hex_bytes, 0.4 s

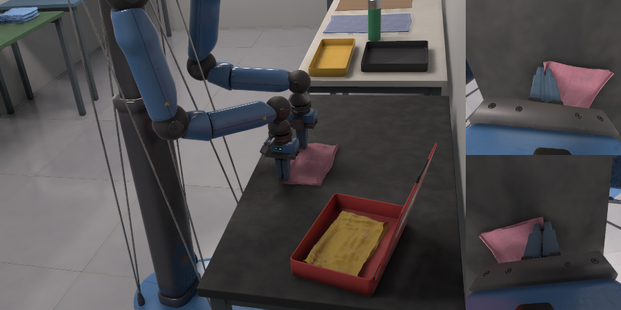R 53 909 1498, 1 100 0, -92 1 39, 7. L 130 908 1685, 0 100 0, 92 0 -39, 2. Base. Camera 923, -5 48 88, 99 11 0

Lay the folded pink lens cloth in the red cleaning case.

8037CE8007F4801803FF17FF829801800800800FFF800800800
